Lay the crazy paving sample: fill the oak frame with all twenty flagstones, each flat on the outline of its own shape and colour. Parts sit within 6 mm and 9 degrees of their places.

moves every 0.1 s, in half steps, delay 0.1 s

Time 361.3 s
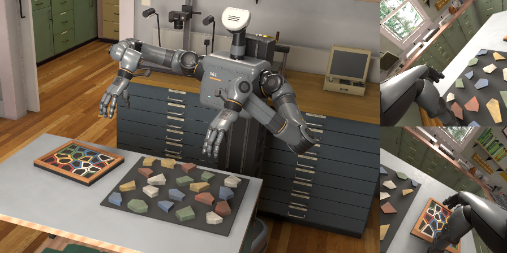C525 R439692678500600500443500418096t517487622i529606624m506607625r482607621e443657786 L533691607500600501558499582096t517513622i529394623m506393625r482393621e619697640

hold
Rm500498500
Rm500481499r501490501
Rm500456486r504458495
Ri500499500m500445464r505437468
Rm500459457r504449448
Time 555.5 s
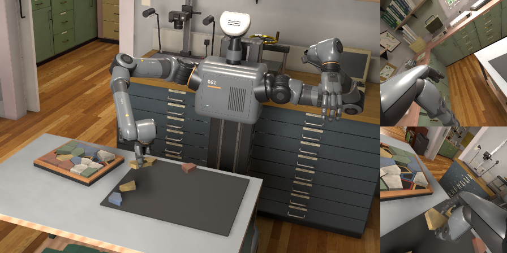C525 R461732648500600501490499599019t516521624i525569625m506545563r487542557e441651694 L626656615499600501503499600096t517513622i529394623m506393625r482393621e678670680

R384498535500510502500e473494556
R383500537500510502500e478496551
R385500538502510502500
R383498537502512502500
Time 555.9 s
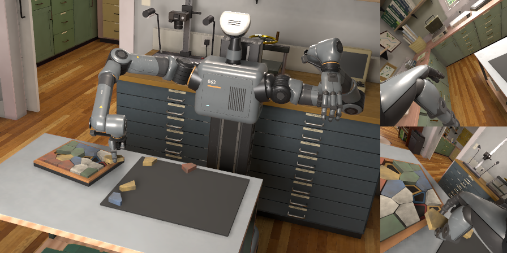C525 R439732655500600502496498600019t516521624i525569625m506545563r487542557e435650706 L626656615499600501503499600096t517513622i529394623m506393625r482393621e678670680

R384498535500512502500
R383500537500510500500
R385498538500510500500
R387498536500510502500
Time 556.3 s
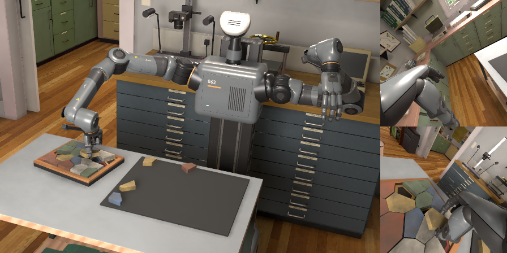C525 R410732664501600502506498600019t516521624i525569625m506545563r487542557e433651713 L626656615499600501503499600096t517513622i529394623m506393625r482393621e678670680

R390498532500510502500
R405500529500508502500
R425502523500506502500
R446506514500504502500
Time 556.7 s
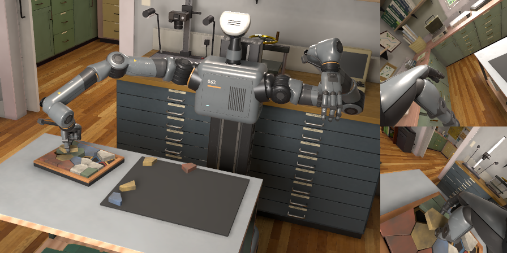C525 R390732671501600502513498599019t517521624i525569625m506545563r487542557e432655712 L626656615499600501503499600096t517513622i529394623m506393625r482393621e678670680

R468508508
R485510503
R496508499500500502500
hold
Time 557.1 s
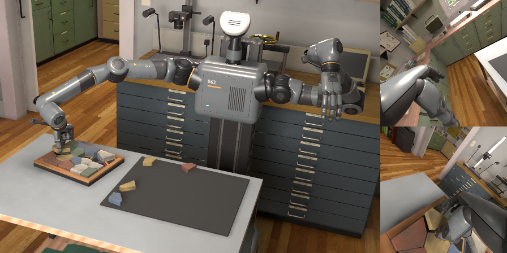C525 R381734673500600502515498599019t517521624i525569625m506545563r487542557e432659710 L626656615499600501503499600096t517513622i529394623m506393625r482393621e678670680

R500502500
hold
hold
hold
R502500500500504502500
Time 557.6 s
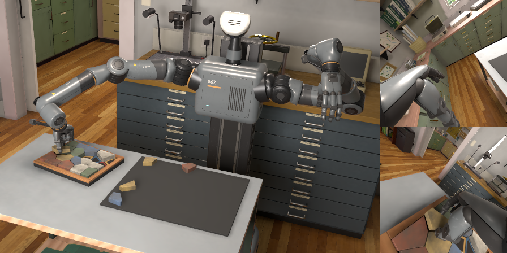C525 R381735673500600502515498599019t517521624i525569625m506545563r487542557e433660709 L626656615499600501503499600096t517513622i529394623m506393625r482393621e678670680

R504504501500506502500
R502506500
R500506500
R500504500
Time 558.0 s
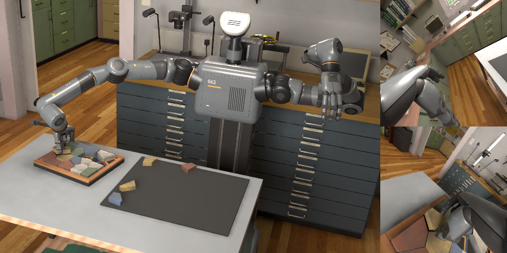C525 R382736673499600502517498598019t517521624i525569625m506545563r487542557e432660709 L626656615499600501503499600096t517513622i529394623m506393625r482393621e678670680

R502504500
hold
R502502500
R500502500
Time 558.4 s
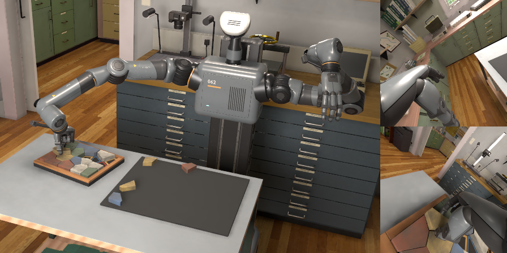C525 R382737673499600502517498599019t517521624i525569625m506545563r487542557e432661709 L626656615499600501503499600096t517513622i529394623m506393625r482393621e678670680

R500502500
hold
hold
hold
Rt501504499i500496499
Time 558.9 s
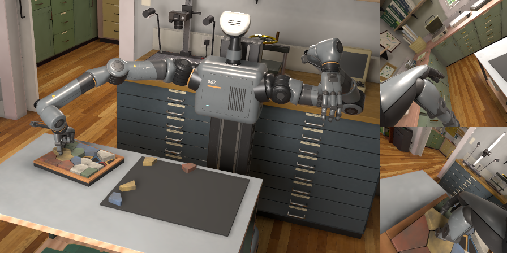C525 R382737673499600502517498599019t517521624i525569625m506545563r487542557e433661709 L626656615499600501503499600096t517513622i529394623m506393625r482393621e678670680

Rt500499500i500499500
Ri500501500
Rt500499500i500502500
Rt500498500i500504500m500500501r500500501
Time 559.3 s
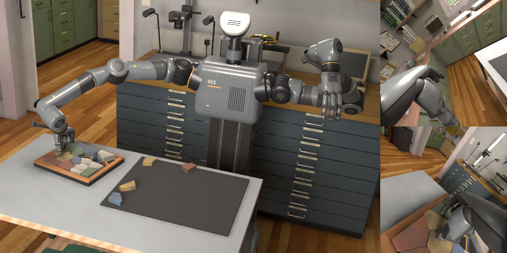C525 R382737673499600502517498599021t516520624i526569625m506545563r487542557e433661709 L626656615499600501503499600096t517513622i529394623m506393625r482393621e678670680

R500498500t500493500i501509500m500499505r500499505
R500494500t500488500i501513500m500498507
R500492500t500484500i501515500m500498508r500499506
R500486500t500484500i501515500m500500506r500499505
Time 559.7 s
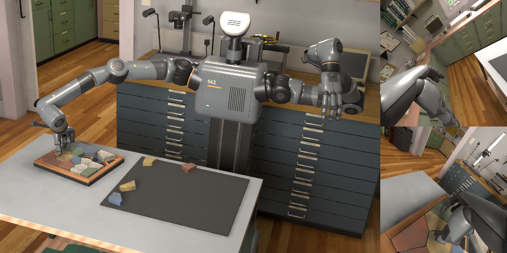C525 R382737673499600502517498599034t516511624i527581626m506543569r487541561e432661709 L626656615499600501503499600096t517513622i529394623m506393625r482393621e678670680

R502482500t500490500m500501505
R505482497500498500500r500500502
R509486494500492500500r500500501
R524490482500480500500r500500501e502472509
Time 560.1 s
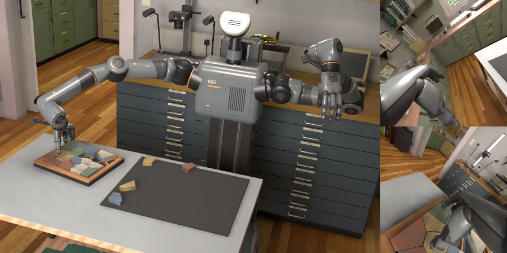C525 R382733673499600502516498599053t516499624i528593626m506544575r487540566e432659710 L626656615499600501503499600096t517513622i529394623m506393625r482393621e678670680

R540494471500468500500
R558498460500454498500
R570500450500444498500
R577500445500438500500
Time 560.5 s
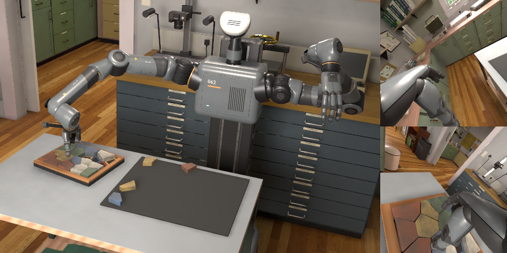C525 R392732666499600502487498599053t516499624i528593626m506544575r487540567e433653712 L626656615499600501503499600096t517513622i529394623m506393625r482393621e678670680

R580500444500436500500
R580500442500436498500
R580500442500436498500
R580500444500434498500e512480482
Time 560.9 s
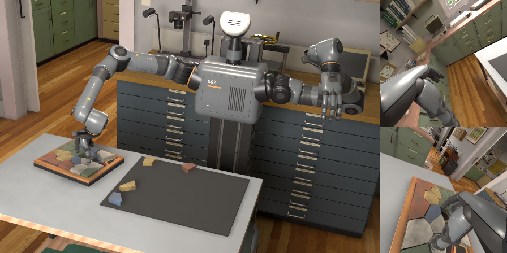C525 R409732653498600501442498582053t516499624i528593626m506544575r487540567e434648711 L626656615499600501503499600096t517513622i529394623m506393625r482393621e678670680

R579500446500436500500
R580498444500436500500
R580500444500436498500
R580500444500434498500
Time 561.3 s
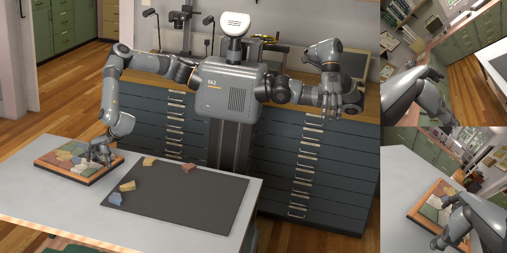C525 R427732641498600501410498544053t516499624i528593626m506544575r487540567e436644707 L626656615499600501503499600096t517513622i529394623m506393625r482393621e678670680

R580500444500434500500
R577500445498438500500
R575500447498440500500
R567502456500448500500e514490478
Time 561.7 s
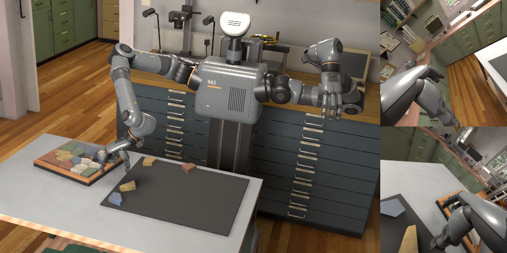C525 R444732628498600500400498497053t516499624i528593626m506544575r487540567e439643702 L626656615499600501503499600096t517513622i529394623m506393625r482393621e678670680

R554506463500456500500
R538512472500468498500
R523516484500480498500
R509518494
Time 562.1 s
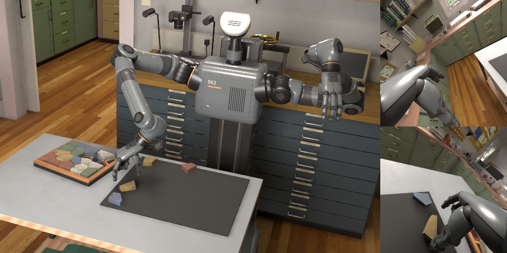C525 R454734621498600500405498468053t516499624i528593626m506544575r487540567e441642697 L626656615499600501503499600096t517513622i529394623m506393625r482393621e678670680

R502516498498498500500
R500512500
R500506500
hold
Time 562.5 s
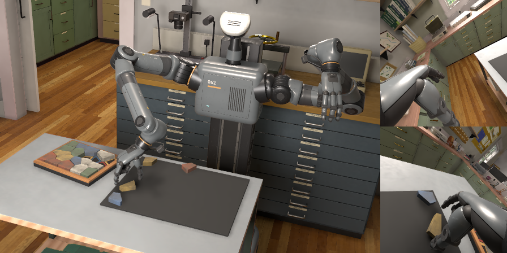C525 R455737620498600499406498466053t516499624i528593626m506544575r487540567e442643696 L626656615499600501503499600096t517513622i529394623m506393625r482393621e678670680

hold
R498506502t501501500
R498514502t501503500i500497500
R498522502
R498522500t500503500
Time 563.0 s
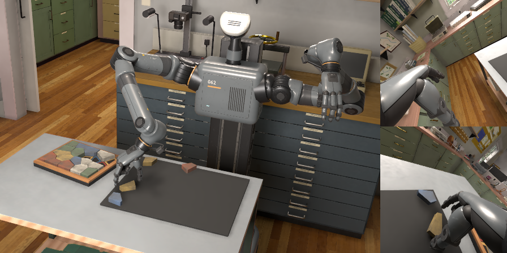C525 R455739621498600499406498466052t517500624i528592626m506544575r487540567e442644696 L626656615499600501503499600096t517513622i529394623m506393625r482393621e678670680

R498518500t500503500i500497500
R500512500t500503500
R502506500t500503500
hold
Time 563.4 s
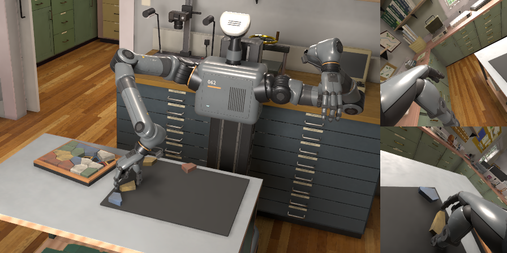C525 R454743620498600499406498466046t517504624i527589625m506544575r487540567e442646694 L626656615499600501503499600096t517513622i529394623m506393625r482393621e678670680

R500500500t500506500i500495500m500500497r500500497
Rt500498500i500502500m500500501r500500501
Rt500502500i500498500m500500499r500501500
Rt500502500i500498500m500500502r500500502
Rt500502500i500498500
Rt500502500i500498500m500500501
Rt500502500i500497500
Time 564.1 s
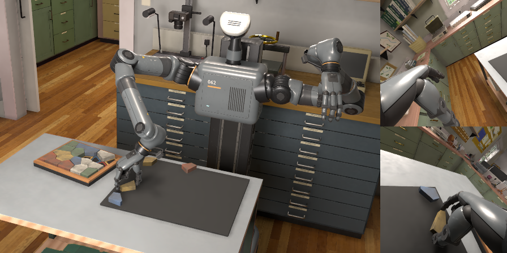C525 R455743620498600499406498466039t517509624i527584626m506544575r487540567e442646694 L626656615499600501503499600096t517513622i529394623m506393625r482393621e678670680

hold
Ri500497500
Rt500502500i500497500
Rt500499500i500500499
Rt500503500i500497500m500500498r500500498
R500498500t500506499i500494499m500500497r500500497
R500492500t500506500m500500497
R500482500t500508499i499492499m500500497r500500497
R500470500m500500497r500500497
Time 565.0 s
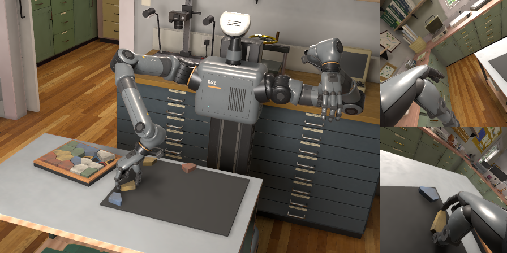C525 R454742620498600499406498466036t517510624i527581625m506544572r487540565e442646694 L626656615499600501503499600096t517513622i529394623m506393625r482393621e678670680

R500462502m500500497r500500497
R500460502500502500500t501508500i499492500m500500497r500500497
R499464504500508500500m500500497r500500497
R494476511502520500500
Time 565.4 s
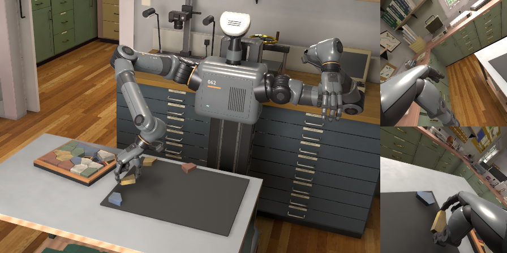C525 R454735620498600499406498466035t516511623i527581625m506544569r487540561e441643697 L626656615499600501503499600096t517513622i529394623m506393625r482393621e678670680

R490488519500532500500t502508500i499492499m500500497r500501498
R487496526500548502500
R484498534502560502500e510502481
R483500536502566502500m500501498r500501499
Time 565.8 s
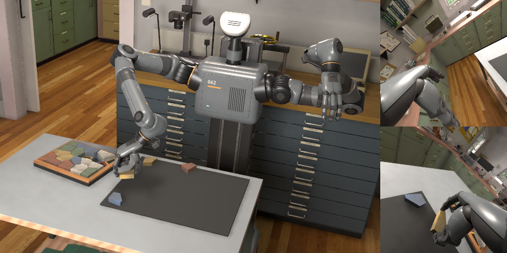C525 R452732625498600500401498490035t517510624i527580625m506544565r487541558e442642697 L626656615499600501503499600096t517513622i529394623m506393625r482393621e678670680

R481500537502570502500
R480502541502572502500
R480500539502572502500r500501499
R479500539502572502500
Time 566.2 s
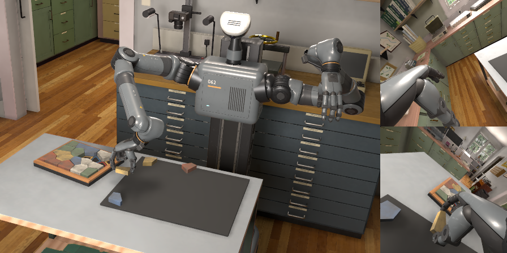C525 R449732632497600501406496535036t517510624i527580625m506545564r487542557e443645694 L626656615499600501503499600096t517513622i529394623m506393625r482393621e678670680

R479500539502570500500
R478500541504572501500
R480500541504570501500
R480500541502570500500e486512518
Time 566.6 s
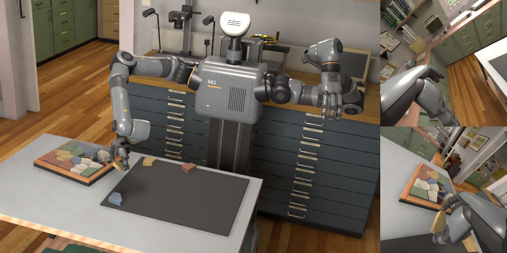C525 R444732642497600505444495583036t517510624i527580625m506545563r486543557e441649695 L626656615499600501503499600096t517513622i529394623m506393625r482393621e678670680

R479498539502570500500e485508524
R479498539502572500500
R478500541502572500500
R480500541502570500500
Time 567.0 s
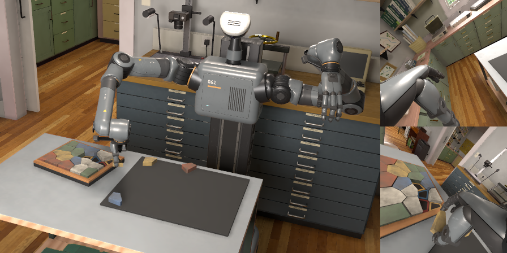C525 R441732649500600507487493599036t517510624i527580625m506545563r486543557e437651700 L626656615499600501503499600096t517513622i529394623m506393625r482393621e678670680

R480500541502570498500
R480500539502570498500
R479500539502566498500
R482500533500558498500
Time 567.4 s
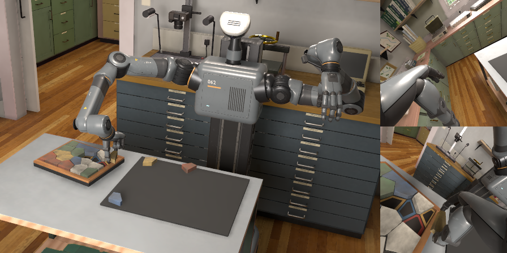C525 R436732659504600507546491588036t517510624i527580625m506545563r486543557e433654710 L626656615499600501503499600096t517513622i529394623m506393625r482393621e678670680

R487502528500548498500
R490504521500534500500
R494508511500520500500
R499510504500510500500
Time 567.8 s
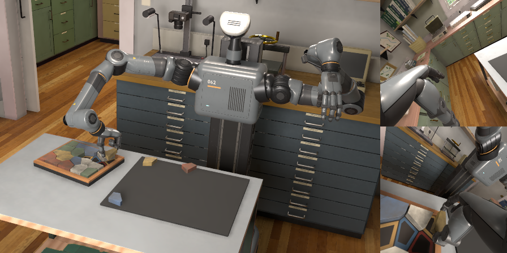C525 R433732665508600506573490567036t517510624i527580625m506545563r486543557e431654720 L626656615499600501503499600096t517513622i529394623m506393625r482393621e678670680

R500510502
hold
R500502500
hold
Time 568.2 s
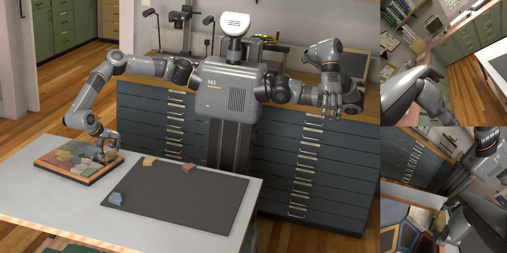C525 R432734666508600505578490562036t517510624i527580625m506545563r486543557e430655721 L626656615499600501503499600096t517513622i529394623m506393625r482393621e678670680

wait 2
R502502502498498498500
R501504504495498495500
R500506502
R500508502
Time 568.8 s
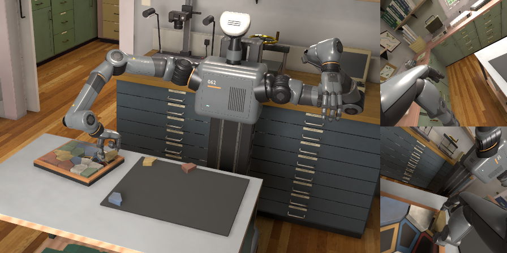C525 R433735666510599504577490563036t517510624i527580625m506545563r486543557e430655721 L626656615499600501503499600096t517513622i529394623m506393625r482393621e678670680

R500508500
R500508502
R498508502e501496494
R497510504
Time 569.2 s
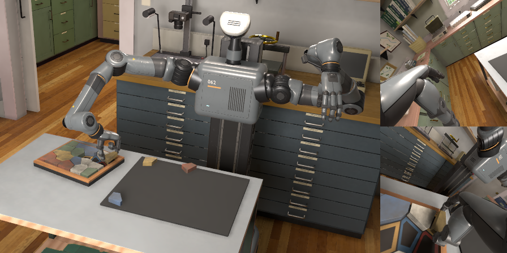C525 R433737666510599503577490563036t517510624i527580625m506545563r486543557e430656721 L626656615499600501503499600096t517513622i529394623m506393625r482393621e678670680

R500508502
R501510504
R505508505
R507508505
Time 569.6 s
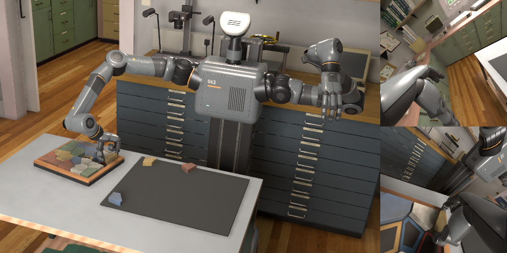C525 R432739667510599503577490563036t517510624i527580625m506545563r486543557e430656720 L626656615499600501503499600096t517513622i529394623m506393625r482393621e678670680

R505506505
hold
hold
R502500500t501507500i500495500
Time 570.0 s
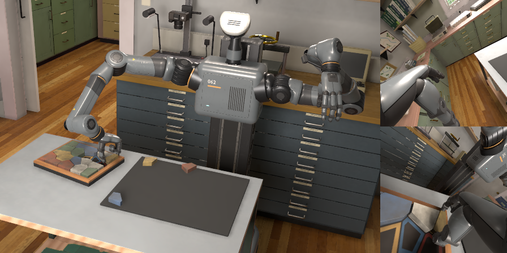C525 R433740668510599503577490563036t517510624i527580625m506545563r486543557e430656721 L626656615499600501503499600096t517513622i529394623m506393625r482393621e678670680

Rt500502500i500498500
Rt500499500i500501500
R500498500t500499500i500501500
R500492500t500499500i500502500
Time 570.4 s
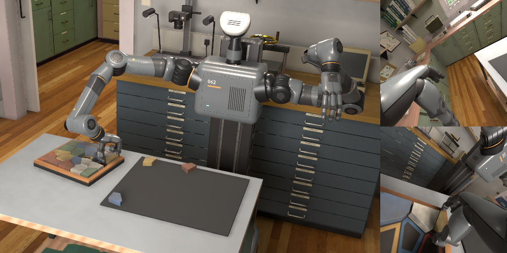C525 R433740668510599503577490563038t517508624i527580625m506545563r486543557e430656721 L626656615499600501503499600096t517513622i529394623m506393625r482393621e678670680

R500486500t500498500i500503500
R500478500t500495500i501507500m500500502r500499502
R500474500i501507500m500499505r500499505
R504474501500504500500t500498500m500498507r500498506
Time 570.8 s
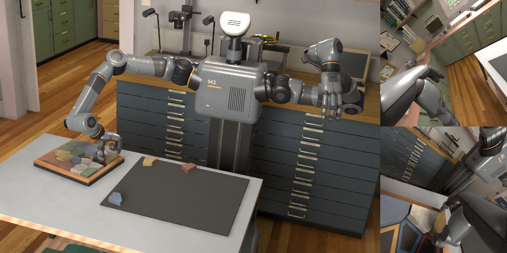C525 R433738667510599503577490563042t517506624i527584625m506545564r486543557e430655722 L626656615499600501503499600096t517513622i529394623m506393625r482393621e678670680

R512476502500508500500m500499507r500498506
R524482502500520502500m500500506r500499505
R540490503500534502500
R556496504500548502500r500500502
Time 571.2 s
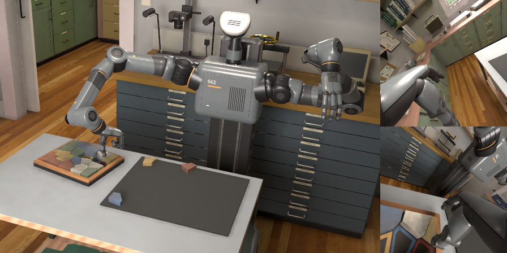C525 R436733668510600502582491557046t517504624i527589625m506543572r487540564e430653726 L626656615499600501503499600096t517513622i529394623m506393625r482393621e678670680

R570500505499560504500m500500501
R576500506501566504500m500500501r500500501
R580500507501570504500
R580500507501568504500
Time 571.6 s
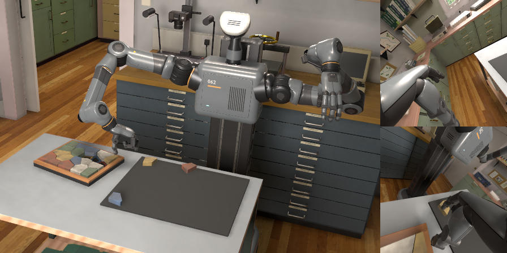C525 R448732668507600499597493525046t517504624i527589625m506544574r487540566e431650738 L626656615499600501503499600096t517513622i529394623m506393625r482393621e678670680

R576498506502566502500
R566502504502558502500
R556506504500548502500
R540512503500534500500
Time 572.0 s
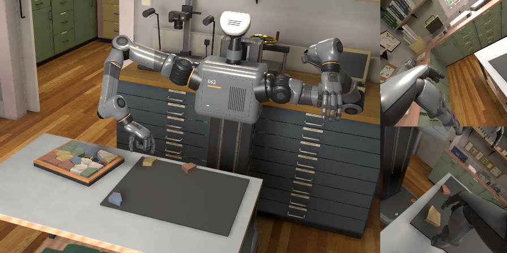C525 R466733669503600499596497471046t517504624i527589625m506544575r487540567e434647751 L626656615499600501503499600096t517513622i529394623m506393625r482393621e678670680

R524516502500522500500
R510520500
R504518501
R500512500500500500500
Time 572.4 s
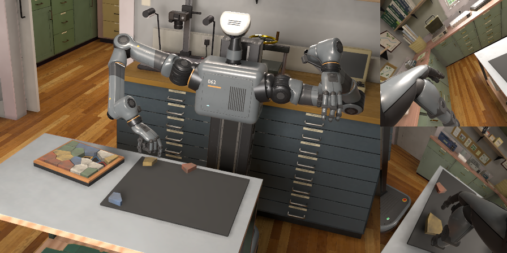C525 R472736670502600499589498454046t517504624i527589625m506544575r487540567e435646753 L626656615499600501503499600096t517513622i529394623m506393625r482393621e678670680

hold
R500502500
hold
hold
hold
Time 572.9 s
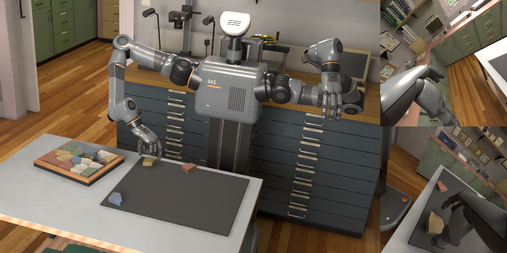C525 R472738670502600499589498454046t517504624i527589625m506544575r487540567e435647753 L626656615499600501503499600096t517513622i529394623m506393625r482393621e678670680

R500506500t500504500i500495500
R498512498t500509500i499490500
R498518498t500502500i500497500r500500499
R498522500i500499500r500501500
R500518500t500502500i500497500r500500501
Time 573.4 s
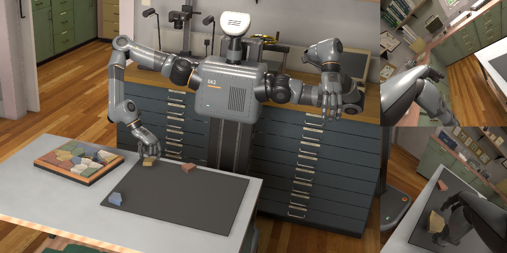C525 R472740670502600499589498454037t517509624i527582625m506544575r487540567e434647751 L626656615499600501503499600096t517513622i529394623m506393625r482393621e678670680

R500512500t500502500r500500501
Rt500503500
Rt500503500
hold
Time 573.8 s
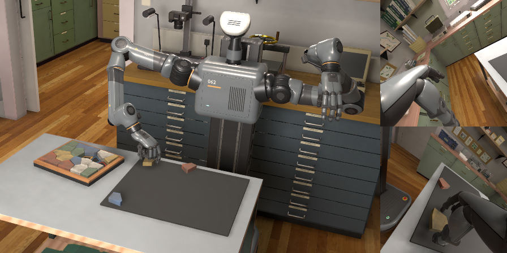C525 R472743669502600499589498454035t517510624i527580625m506544575r487540567e433648750 L626656615499600501503499600096t517513622i529394623m506393625r482393621e678670680

Rt500499500i500499500
Rt500503499i500494499m500500499r500500498
Rt500503500i500495500m500500501r500500499
Rt500504500i500495500m500500501
Rt500504500i500496500r500500501
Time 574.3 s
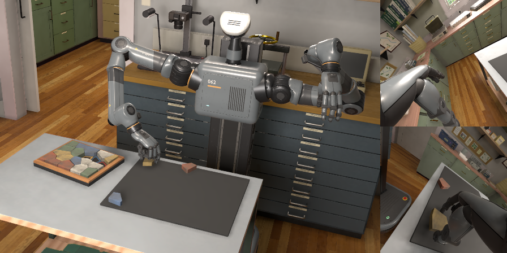C525 R472743669502600499589498454029t517514623i526575625m506544574r487540566e433648750 L626656615499600501503499600096t517513622i529394623m506393625r482393621e678670680

Rt500504500i500495500
Rt500504500i500498500
Rt500502500i500498500m500500499
Rt500506499i499494498m500500497r500500497
Rt500507499i499492498
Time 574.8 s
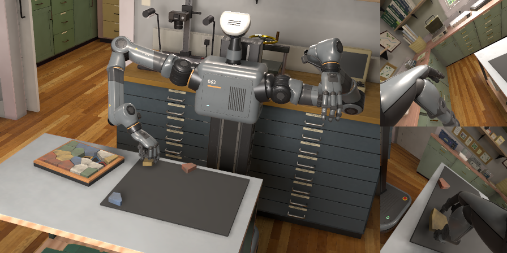C525 R472743669502600499589498454025t517516624i526572625m506544575r487540567e433648750 L626656615499600501503499600096t517513622i529394623m506393625r482393621e678670680

R500492500t501509499i499491498m500500497r500500497
R500482500m500500497r500500497
R500468500m500500497r500500497
R500458500500500498500m500500497r500500497
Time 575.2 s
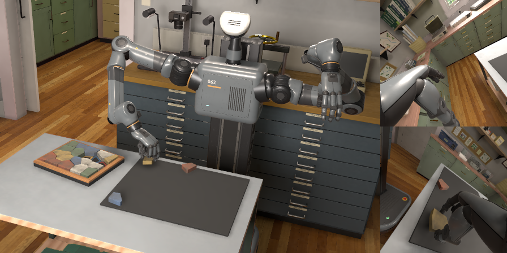C525 R472741669502600499589498454024t516517623i526571625m506544571r487540563e434648751 L626656615499600501503499600096t517513622i529394623m506393625r482393621e678670680

R500456500500498498500
R496462501500494498500m500500497r500500497
R486476499500482498500
R476486500500468498500m500500497r500501497
